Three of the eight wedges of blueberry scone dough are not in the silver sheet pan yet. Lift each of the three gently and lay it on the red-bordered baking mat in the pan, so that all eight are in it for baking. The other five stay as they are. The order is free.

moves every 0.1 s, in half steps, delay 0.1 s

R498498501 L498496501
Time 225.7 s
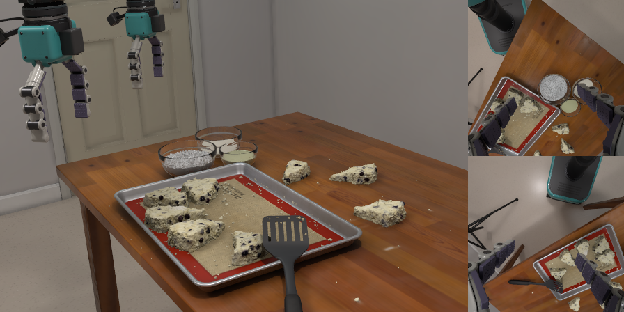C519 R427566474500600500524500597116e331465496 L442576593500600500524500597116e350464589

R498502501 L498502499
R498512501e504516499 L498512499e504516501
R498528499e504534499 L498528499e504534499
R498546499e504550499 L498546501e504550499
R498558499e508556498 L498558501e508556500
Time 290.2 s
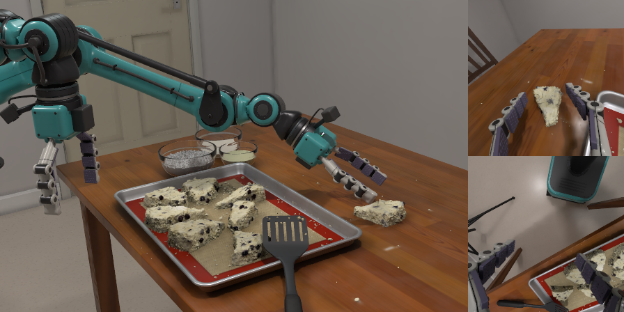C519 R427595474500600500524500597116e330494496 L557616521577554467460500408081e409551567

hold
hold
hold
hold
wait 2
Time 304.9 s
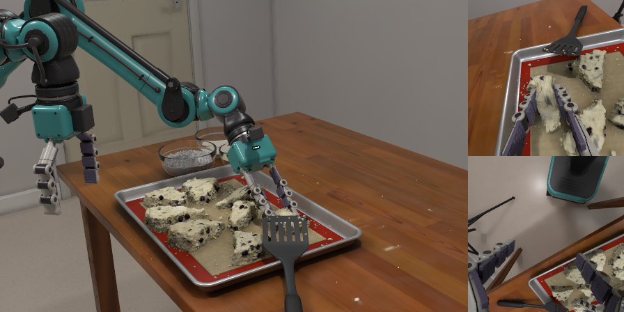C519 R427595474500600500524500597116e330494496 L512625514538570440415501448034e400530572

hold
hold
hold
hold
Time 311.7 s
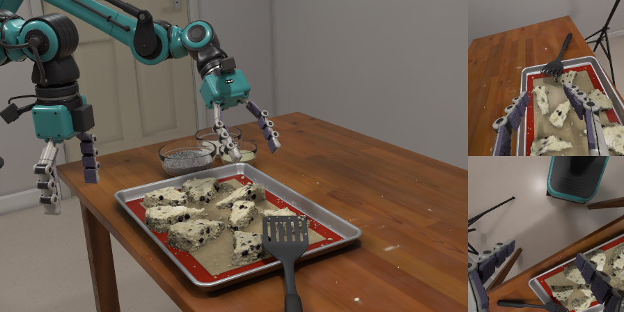C519 R427595474500600500524500597116e330494496 L501593518538570440415500448074e381509577

hold
hold
hold
hold
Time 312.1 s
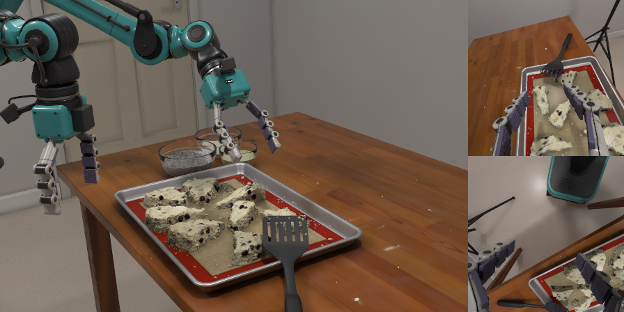C519 R427595474500600500524500597116e330494496 L501593518538570440415500448074e381509577

done
